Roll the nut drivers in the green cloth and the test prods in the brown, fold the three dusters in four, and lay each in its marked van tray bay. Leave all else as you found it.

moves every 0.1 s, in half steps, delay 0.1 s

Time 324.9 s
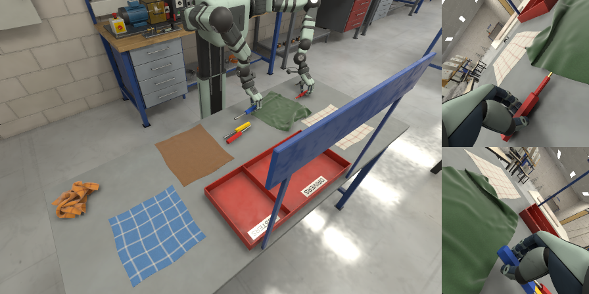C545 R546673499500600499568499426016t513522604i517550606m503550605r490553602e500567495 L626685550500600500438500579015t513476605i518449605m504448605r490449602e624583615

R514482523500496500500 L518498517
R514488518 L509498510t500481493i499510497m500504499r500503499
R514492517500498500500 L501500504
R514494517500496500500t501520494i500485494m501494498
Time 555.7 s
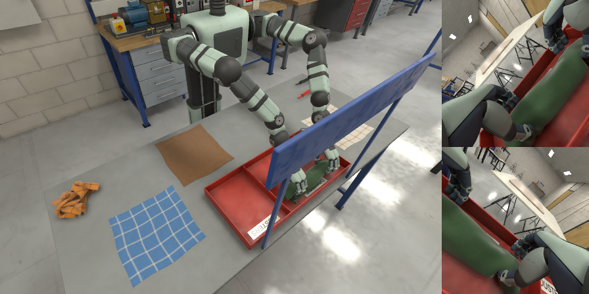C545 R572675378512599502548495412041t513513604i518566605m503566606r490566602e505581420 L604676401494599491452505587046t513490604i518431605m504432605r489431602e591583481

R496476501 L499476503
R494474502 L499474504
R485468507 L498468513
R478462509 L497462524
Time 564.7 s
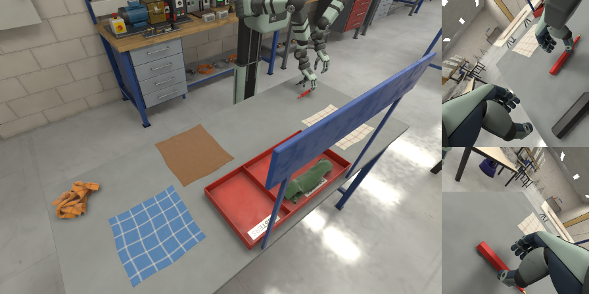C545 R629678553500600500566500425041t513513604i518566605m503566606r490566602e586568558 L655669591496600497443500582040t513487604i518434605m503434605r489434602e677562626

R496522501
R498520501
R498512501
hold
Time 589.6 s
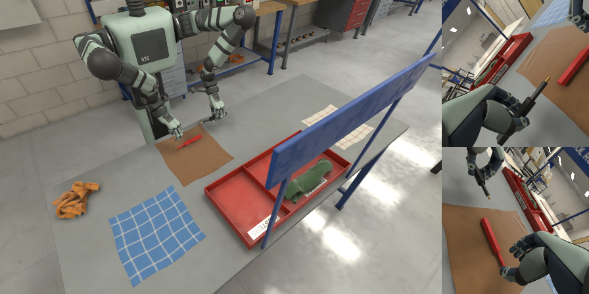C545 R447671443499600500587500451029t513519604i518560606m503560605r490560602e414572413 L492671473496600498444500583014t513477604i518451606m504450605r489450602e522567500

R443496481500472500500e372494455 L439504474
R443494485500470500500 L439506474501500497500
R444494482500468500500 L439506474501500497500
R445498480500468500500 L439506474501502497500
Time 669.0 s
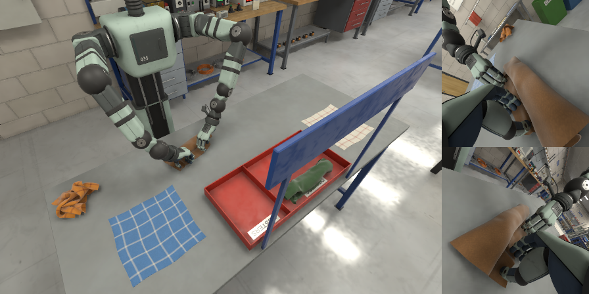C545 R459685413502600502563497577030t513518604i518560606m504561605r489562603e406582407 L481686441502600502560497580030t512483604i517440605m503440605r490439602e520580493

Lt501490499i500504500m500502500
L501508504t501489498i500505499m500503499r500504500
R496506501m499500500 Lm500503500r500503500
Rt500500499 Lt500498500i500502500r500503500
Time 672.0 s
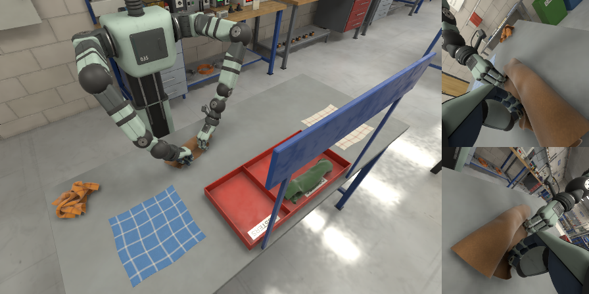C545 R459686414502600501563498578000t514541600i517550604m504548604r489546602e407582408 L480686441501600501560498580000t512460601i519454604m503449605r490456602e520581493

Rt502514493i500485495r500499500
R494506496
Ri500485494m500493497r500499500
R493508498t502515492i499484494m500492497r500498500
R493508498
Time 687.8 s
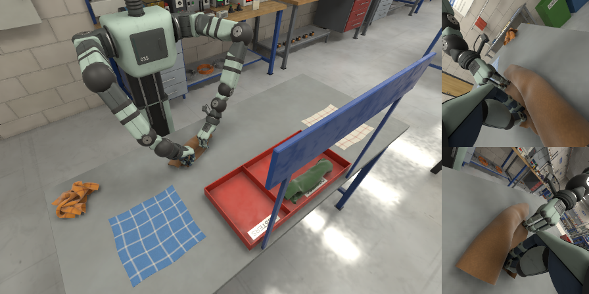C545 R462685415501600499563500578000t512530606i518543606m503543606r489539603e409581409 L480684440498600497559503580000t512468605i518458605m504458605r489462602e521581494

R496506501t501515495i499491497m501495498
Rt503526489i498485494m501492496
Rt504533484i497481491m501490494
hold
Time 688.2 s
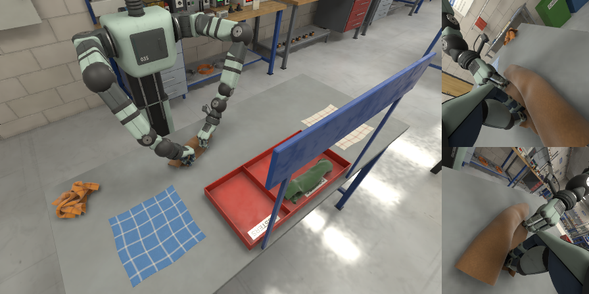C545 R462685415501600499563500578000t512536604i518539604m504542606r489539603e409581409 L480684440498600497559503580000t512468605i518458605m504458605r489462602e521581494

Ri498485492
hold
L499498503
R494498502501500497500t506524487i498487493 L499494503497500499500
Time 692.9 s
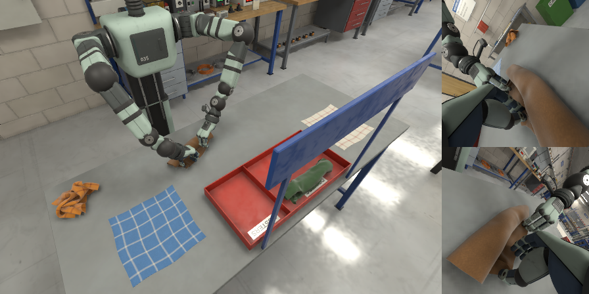C545 R464684414500600500560500580038t512514605i518565605m503565606r490565602e410581410 L480683440500600491560507580000t512468605i518458605m504458605r489462602e522580496

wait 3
R498500501
R498502501
R499504503
R499504503
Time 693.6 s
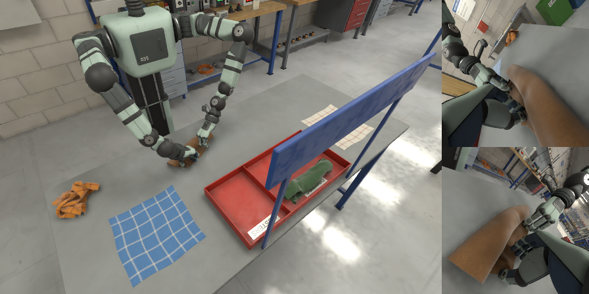C545 R464685414500600500561500580038t512514605i518565605m503565606r490565602e411582410 L480683440500600491560507580000t512468605i518458605m504458605r489462602e522580496

R498504501
R498506501
Rm501501500
hold
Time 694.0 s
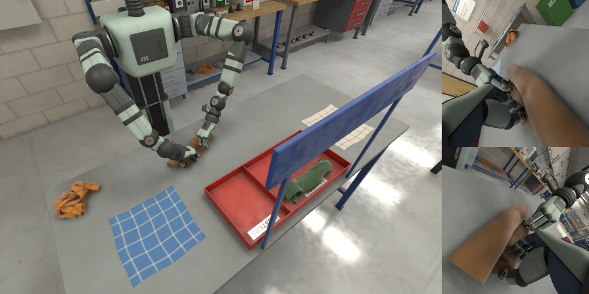C545 R464685415500600500560500580037t513514605i518565605m503564605r490565602e411582410 L480683440500600491560507580000t512468605i518458605m504458605r489462602e522580496

hold
R496504501
Rm500501501
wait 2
Rt500504500i500497500m500498501r500497500
Rt500505500i500495500m500496500r500495500
Rt500505500m500495500r500495500
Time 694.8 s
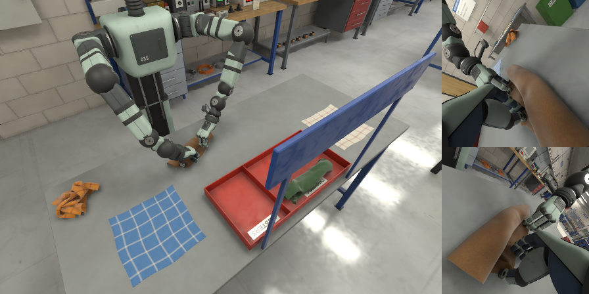C545 R464685414501600500560499580035t513515605i518563605m504563605r490564602e411582410 L480683440500600491560507580000t512468605i518458605m504458605r489462602e522581495

Rt500505500i500495500m500495500r500495500
Rt500505500i500495500m500496500r500495500 L498500501
R496506501t500505500i500495500m500495500r500495500
Rt500505500i500494500r500495500
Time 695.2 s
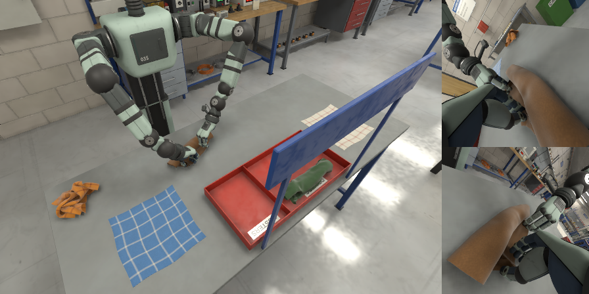C545 R464685415500600500560499580026t513520605i518559606m504559605r490557602e411582410 L480683440500600491560507580000t512468605i518458605m504458605r489462602e522581495

Rt500505500i500494500m500495500r500495500
R496504499t500505500i500494500m500495500r500495500
Rt500506499i500493499m500495500r500495500
Rt500506500i500497499m500495500r500495500
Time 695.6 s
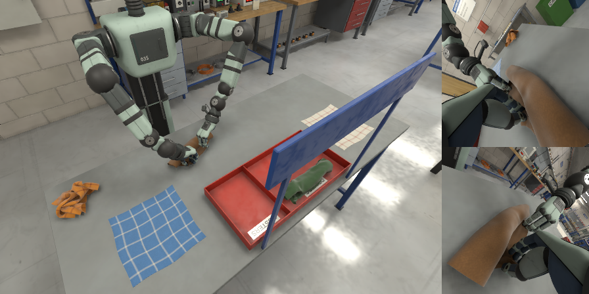C545 R464685415501600500560499580016t513526605i518555606m504554605r490551602e411582410 L480683440500600491560507580000t512468605i518458605m504458605r489462602e522581495

R494506500t500505500m500495500r500495500
Rt500504500m500495500r500495500
Rt500505500m500495500r500495500
Rt500505500m499500500r500495500
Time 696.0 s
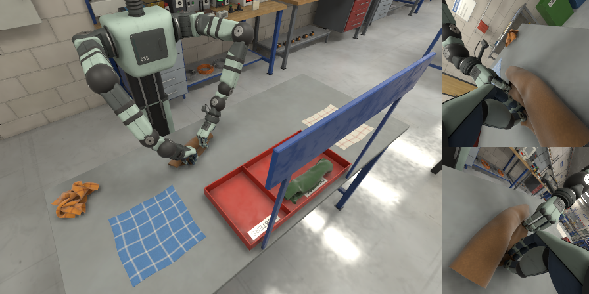C545 R464685415501600500560499580008t513531605i518553605m504550606r490545602e411582410 L480683440500600491560507580000t512468605i518458605m504457605r489462602e522581495

Rt500505500r500495500
Rt500506499r500495500
Rt500507499
Rt501511496i500494499m501496499r500506500
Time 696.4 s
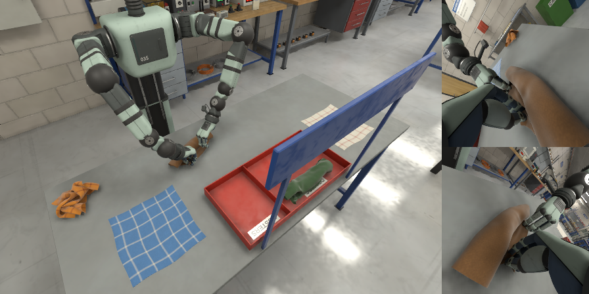C545 R464685415501600500560499580004t513536605i518554605m503551605r489539603e411582410 L480683440500600491560507580000t512468605i518458605m504457605r489462602e522581495

Rt502520490i499488496m501493497
R496504499t504527485i499483494m501490496r500506500
R496504499
hold
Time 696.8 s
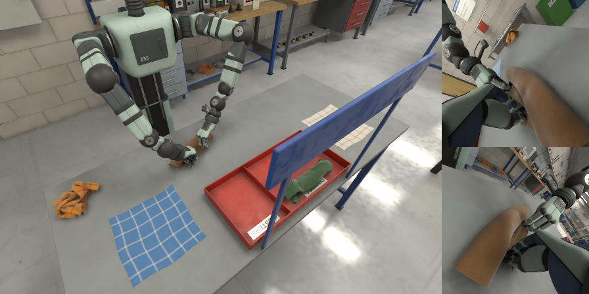C545 R464685415501600500560499580000t512539604i518551605m504551605r489546602e411582410 L480683440500600491560507580000t512468605i518458605m504457605r489462602e522581495

hold
R496506501
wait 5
R494504500
hold
hold
R496506501
hold
hold
hold
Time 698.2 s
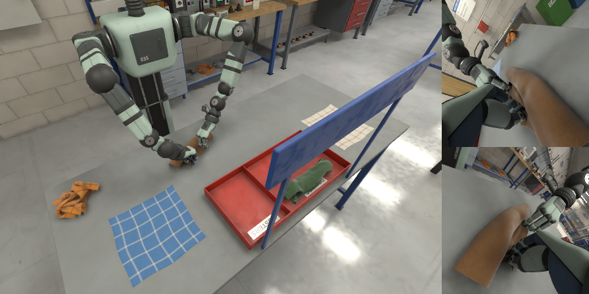C545 R464685415501600500560499580000t512539604i518551605m504551605r489546602e411583410 L480683440500600491560507580000t512468605i518458605m504457605r489462602e522581495

hold
R494500502499502498500 L501496502
R494494502501504496500 L501494502
R496488501502504493500 L499492503500498500500
R499484503502504493500 L496492501
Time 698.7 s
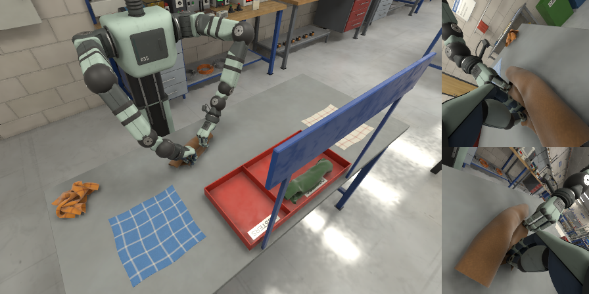C545 R464685415503600501562498579000t512540604i518551605m504550605r489546602e410582409 L480683440500600491560507580000t512468605i518458605m504458605r489462602e522580496

R499484503502504493500 L498492501
R497486505502502493500 L498492501
R499490503
hold
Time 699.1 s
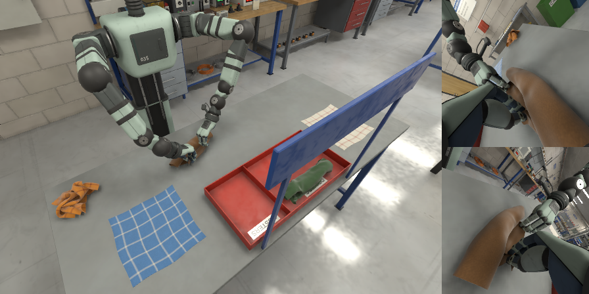C545 R464682415508600502563493577000t512540604i518551605m504550605r489546602e407580408 L480681440500600491559507580000t512468605i518458605m504458605r489462602e522579496

hold
hold
hold
hold
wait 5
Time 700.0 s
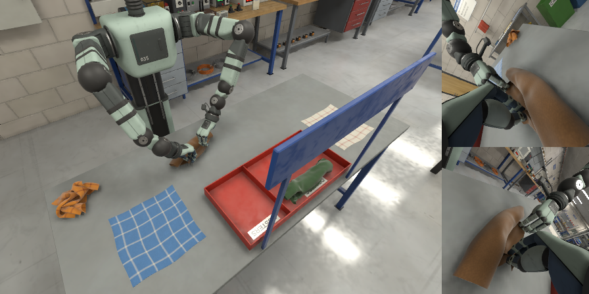C545 R464682415508600502563493577000t512540604i518551605m504550605r489546602e407580408 L480681440500600491559507580000t512468605i518458605m504458605r489462602e522579496

hold
R494492506497500497500 L495492504499500496500
R490486508493500492500 L494486506496502493500
R488482508492500490500 L490482509493502492500
R489484510493500492500 L490482509493502492500
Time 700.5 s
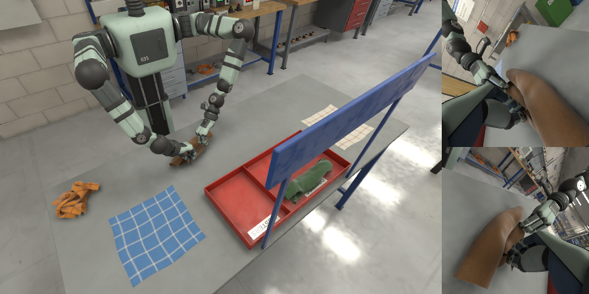C545 R463680416512599499563493577000t512540604i518551605m504550605r489546602e406577408 L480680441504599489560507580000t512468605i518458605m504458605r489462602e522578496

R490484509493500492500 L492484507493502492500
R492484509493500492500 L492486507493502492500
R489488510495500491500 L490488509493502492500
R485492511496500493500 L487492513494500494500
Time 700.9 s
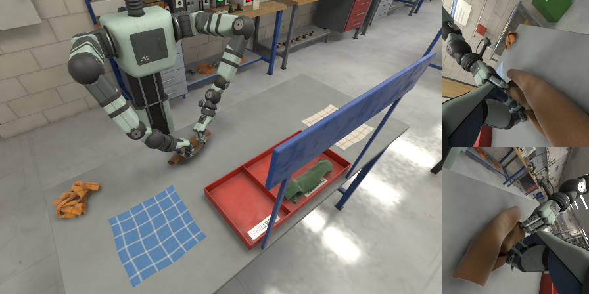C545 R461677417518598494562493578000t512540604i518551605m504550605r489546602e404572407 L478676442509598484562507578000t512468605i518458605m504458605r489462602e522575496

R483494514494500494500 L485494513496500493500
R485494513493500492500 L485494513496500493500
R485494513496500493500 L485494513493500492500
R483494514496500493500 L485494513494500494500
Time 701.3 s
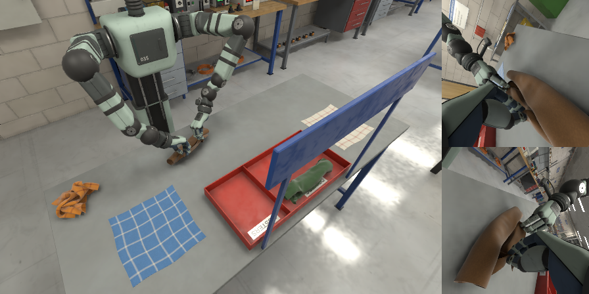C545 R458675419524597490562493578000t512540604i518551605m504550605r489546602e401570407 L475675444515597480562507578000t512468605i518458605m504458605r489462602e522575496

R483494514494500494500 L485494513494500494500
R485494513494500494500 L485494513496500493500
R486496515494500494500 L487498513496500493500
R485500513496500495500 L487498511496500495500
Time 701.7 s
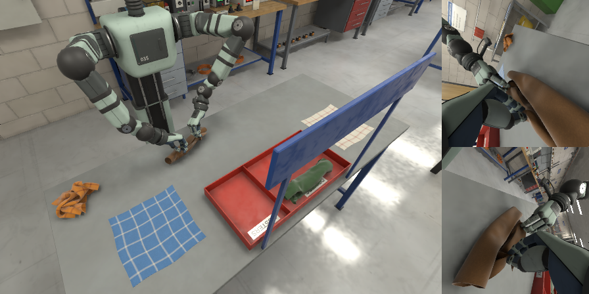C545 R456674422528595486562493578000t512540604i518551605m504550605r489546602e399568406 L473674447520595476562507578000t512468605i518458605m504458605r489462602e522575496

R485502513496500495500 L485500513496500495500e503516501
R483500514 L485500513496500495500e503516501
R483500514497500497500 L487500513497500497500
R485498513496500495500 L485500513497500497500
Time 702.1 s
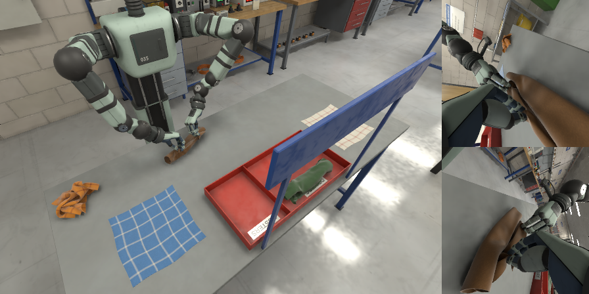C545 R452675425532593483562493578000t512540604i518551605m504550605r489546602e397568406 L470674449523593473563507578000t512468605i518458605m504458605r489462602e522579495

R485500513496500495500 L485500511496500495500
R485500511496500495500 L487500511496500495500
R485500513497500497500 L487500513496500495500
R483500514497500497500 L485500513496500495500
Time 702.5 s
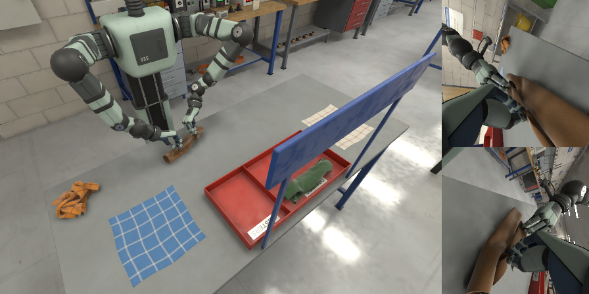C545 R449675426535592481562493578000t512540604i518551605m504550605r489546602e395568405 L467674451526592471563507577000t512468605i518458605m504458605r489462602e521581494

R483502514496500495500 L485500513497500497500
R484502516 L483502514497500497500
R483502514497500497500 L483504514497500497500
R483504514497500497500 L483504514497500497500
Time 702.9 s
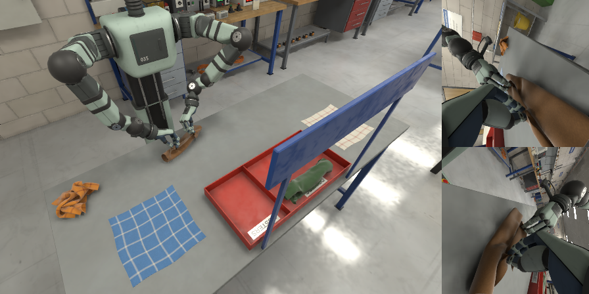C545 R446675429537590479561493579000t512540604i518551605m504550605r489546602e393569404 L464675453529591469563507577000t512468605i518458605m504458605r489462602e521585494

R483504514497500497500 L484504516497500497500
R484502516497500497500 L484504516496500495500
R484504516496500495500 L484504516494500496500
R483504514 L484504516
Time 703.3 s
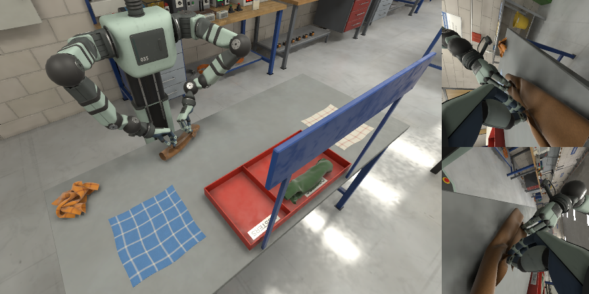C545 R443676432540589477561493579000t512540604i518551605m504550605r489546602e391571403 L461676456531589467563507577000t512468605i518458605m504458605r489462602e520591493

R485506513 L487506513
R485508513 L487508513499500498500
R485508513 L487508513
R487508511 L487508513
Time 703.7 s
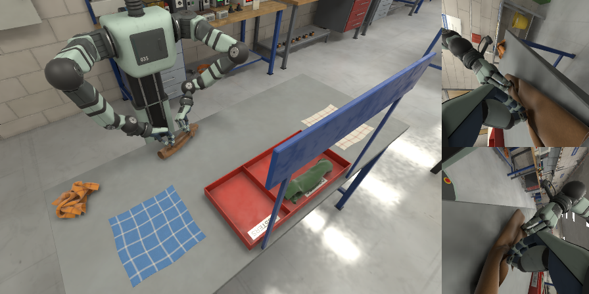C545 R440678434541588476561493579000t512540604i518551605m504550605r489546602e389574402 L458677458532588466564507577000t512468605i518458605m504458605r489462602e518599493

R487508511 L489508512
R487506513 L489508512
R492504509 L492506509
L496502506
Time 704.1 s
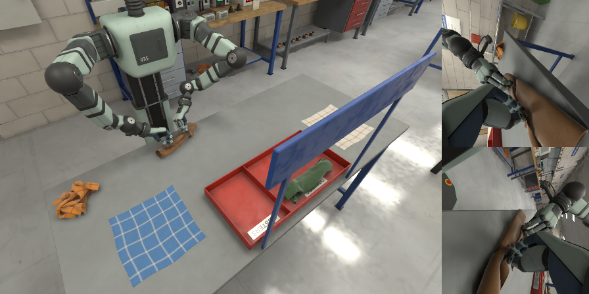C545 R437679436541588476561493579000t512540604i518551605m504550605r489546602e388577402 L456679460532588466564507577000t512468605i518458605m504458605r489462602e516605493

hold
L499498504
hold
hold
L497500505
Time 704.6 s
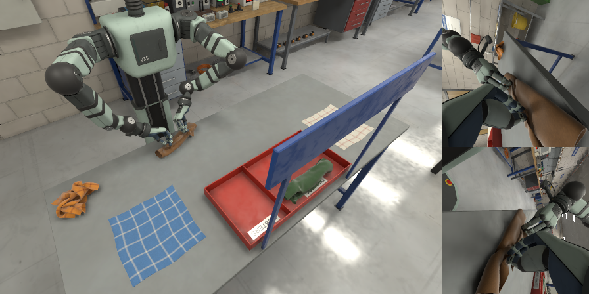C545 R437680436541588476561493579000t512540604i518551605m504550605r489546602e388577402 L456679460532588466564507577000t512468605i518458605m504458605r489462602e516605493

hold
hold
hold
R507496496503500503500 L501494496502502506500
R513492489507500508500 L510492491508502510500e520428498
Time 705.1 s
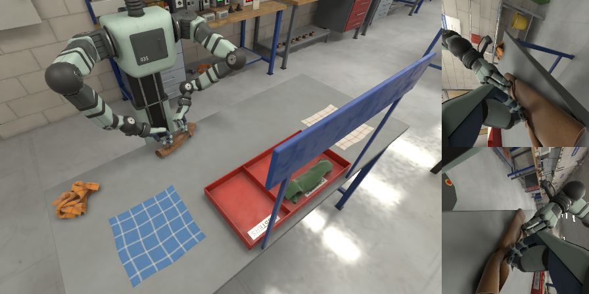C545 R437680436540589477561493579000t512540604i518551605m504550605r489546602e389576402 L455679460532589466564507577000t512468605i518458605m504458605r489462602e517603493

R517490488510500511500 L518492490510502511500
R517490488510500511500 L520492491510502511500
R518490490510500511500 L518494490510502511500
R516492491509502510500 L516494491512502511500
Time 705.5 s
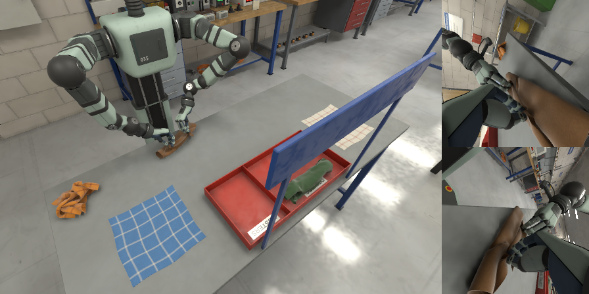C545 R441678434534592482562493578000t512540604i518551605m504550605r489546602e392572403 L458678457525592470564507576000t512468605i518458605m504458605r489462602e520591493

R513496489508502510500 L516496491509502510500
R513498489505500509500 L515500489507500508500
R512500492504500507500 L513502489507500508500
R512502492506500506500 L513502489507500508500
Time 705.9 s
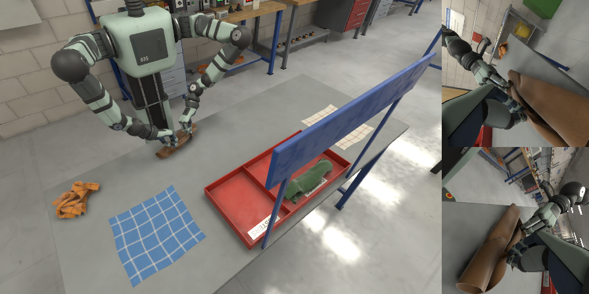C545 R444677431527596487562493578000t512540604i518551605m504550605r489546602e396569405 L462677455518596477564507576000t512468605i518458605m504458605r489462602e521583493

R510502492506500506500 L513502489506500506500e504490507
R510502492504500507500 L514502491504500507500
R512502492504500507500 L514502491504500507500
R512502492506500506500 L515502489506500506500
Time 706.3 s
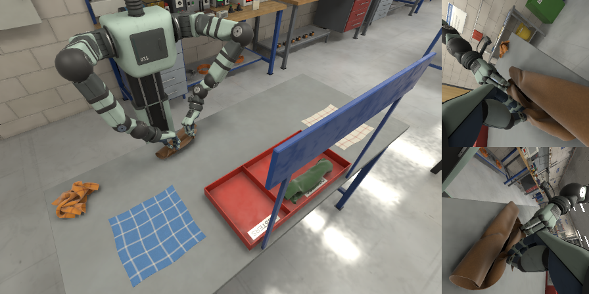C545 R446678429522597491563493577000t512540604i518551605m504550605r489546602e398569406 L465678453512598481564507576000t512468605i518458605m504458605r489462602e522580495

R512500492506500506500 L515502489506500506500
R511500490504502507500 L513502487504500507500
R511502490504502505500 L513500487504502505500
R511500488503502503500 L513498487503504503500
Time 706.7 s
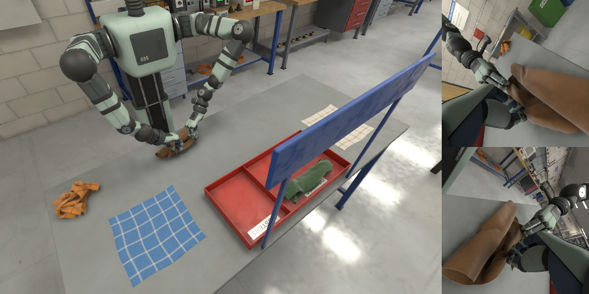C545 R449679427516599496564493577000t512540604i518551605m504550605r489546602e400569407 L468679450507599486564507577000t512468605i518458605m504458605r489462602e522579495

R509500489503504501500 L512500486501504502500
R509500489501504502500 L512500486501504502500
R509500489501504502500 L512500486503504501500
R510498486501504502500 L512498484503504501500
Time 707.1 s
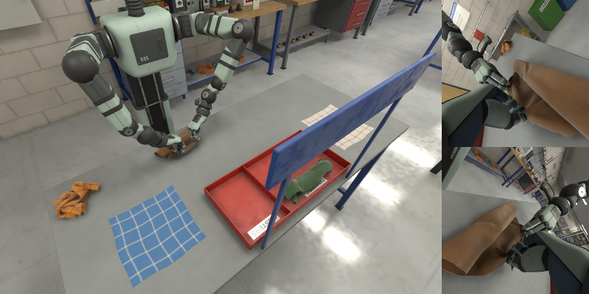C545 R452679424514599497566493575000t512540604i518551605m504550605r489546602e401571407 L471679446504599487566507575000t512468605i518458605m504458605r489462602e521577495

R508498487503504501500 L512498484501504502500
R509498489503504501500 L512500486501504502500
R509500489503504501500 L512500486501504502500
R511500488501504502500 L512500486503504501500
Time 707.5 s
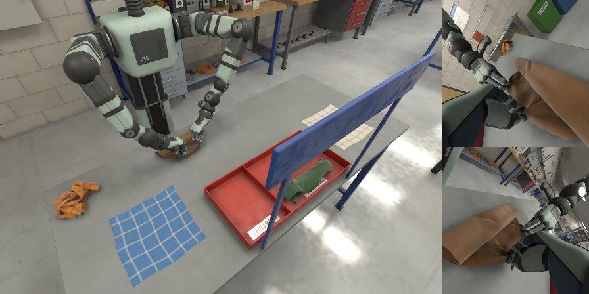C545 R453679421513599498568493573000t512540604i518551605m504550605r489546602e401571407 L474679443503599488568507573000t512468605i518458606m504458605r489462602e521577494

R511500488501504502500 L512500486503504501500
R509498489501504502500 L512498484501504502500
R509498489503504501500 L512498484501504502500
R510500486503504501500 L512500486501504502500
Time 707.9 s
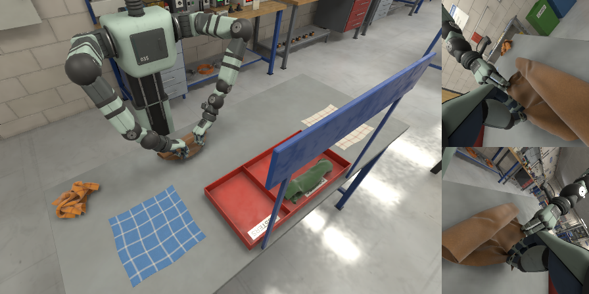C545 R456679418511599499570493571000t512540604i518551605m504550605r489546602e402573407 L477679439501599490570507571000t512468605i518458606m504458605r489462602e520577493

R508500487 L512500486503504501500
R509498489501504502500 L512500486503504501500
R511498488501504502500 L512498486501504502500
R509500489503504501500 L512500486501504502500
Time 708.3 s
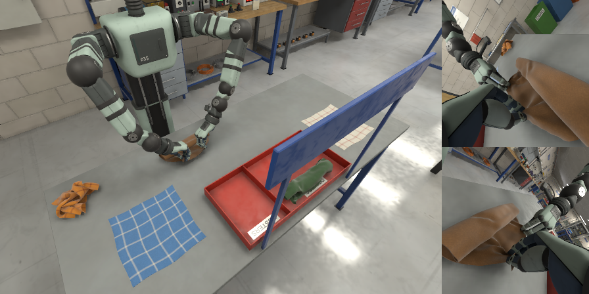C545 R459679415510600500572493569000t512540604i518551605m504550605r489546602e403574407 L480680435499600491572507569000t512468605i518458606m504458605r489462602e519577492

R509500489503504501500 L512500486503506501500
R509498489501504502500 L510498486503504501500
R504492494 L504492492501502502500
R499484503 L498486501498500501500
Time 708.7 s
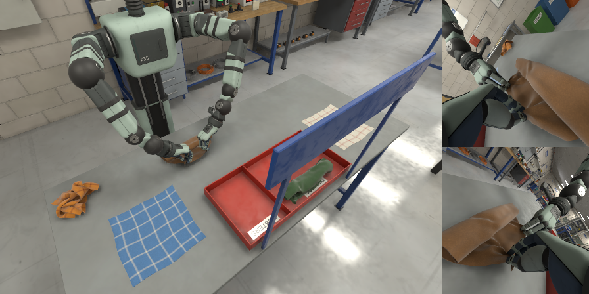C545 R461679412508600501574493567000t512540604i518551605m504550605r489546602e403575407 L482679432497600493574507566000t512468605i518458606m504458605r489462602e519578491

R496480506497500499500e493488498 L497482505497500499500
R496480506e489488497 L498480507
R496482506497500499500e491488499 L496480506497500499500
R496482506e496486501 L496482506497500497500
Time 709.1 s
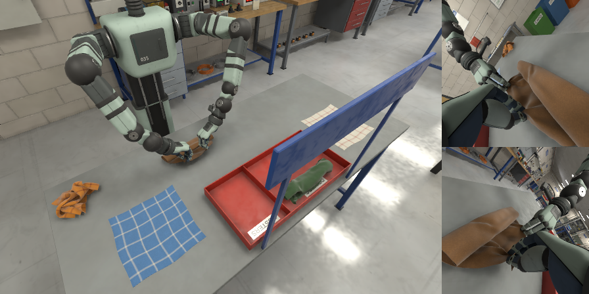C545 R460676413509600500574493567000t512540604i518551605m504550605r489546602e401572406 L482676433498600492575507566000t512468605i518458606m504458605r489462602e519575492

R495482504499500498500 L496482506
R496482506 L497482505
R494482508497500497500 L496482506497500499500
R494482508 L492482509497500497500
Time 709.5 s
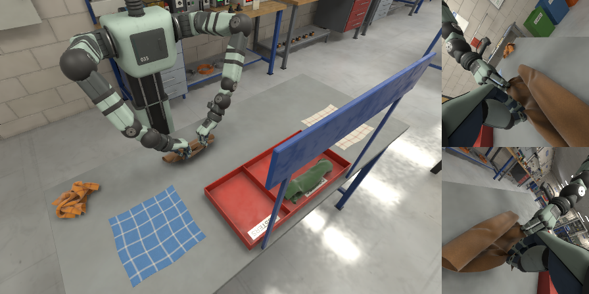C545 R460672413510600499574493567000t512540604i518551605m504550605r489546602e400569406 L482673433499600490575507566000t512468605i518458606m504458605r489462602e519572493

R492484509497500497500 L491482511497500497500e505492509
R492484509497500497500 L492484509497500497500
R492484509497500497500 L494484508497500497500
R492484509497500497500 L492484509497500497500
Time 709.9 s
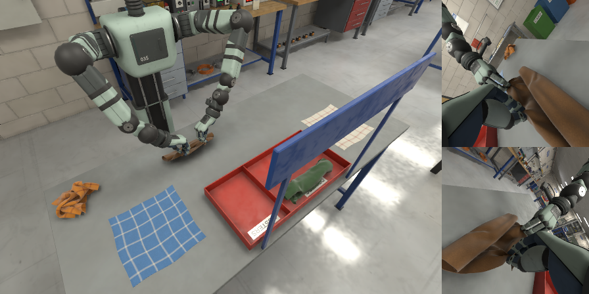C545 R458668415512599497574493567000t512540604i518551605m504550605r489546602e398564407 L480669435501599488575507566000t512468605i518458606m504458605r489462602e520568495

R492482509495500497500 L492484509497500497500
R492484509495500497500 L492484509497500497500
R494490506
L499496503
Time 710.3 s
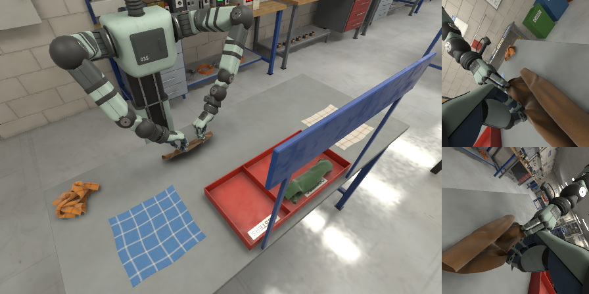C545 R457666416514599494574494567000t512540604i518551605m504550605r489546602e397561408 L479666436503599486575507566000t512468605i518458606m504458605r489462602e520566496

R501498502
hold
hold
hold
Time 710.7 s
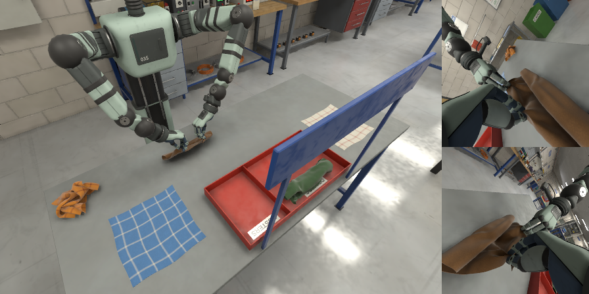C545 R457665416514599494574494567000t512540604i518551605m504550605r489546602e397560408 L479666436504599485575507566000t512468605i518458606m504458605r489462602e520566496

R492498509499500496500 L492498509497500497500
R488500514496500495500 L488498514494500496500
R484500516494500496500 L487498517494500496500
R484500516494500496500 L487498517494500496500
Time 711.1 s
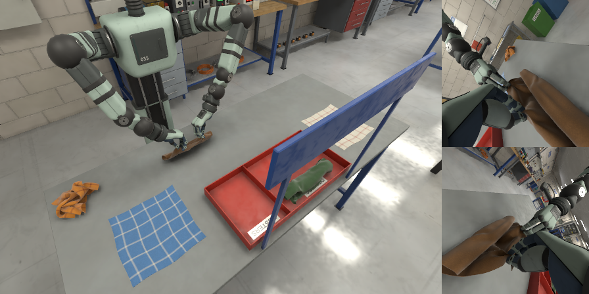C545 R456665418517598492574493567000t512540604i518551605m504550605r489546602e395560408 L477665438506598483575507566000t512468605i518458606m504458605r489462602e520565497

R484500516494500496500 L486498515494500496500
R486500515497500497500 L486500515494500496500
R486500515497500497500 L486500515494500496500
R487500517494500496500 L487500517494500496500
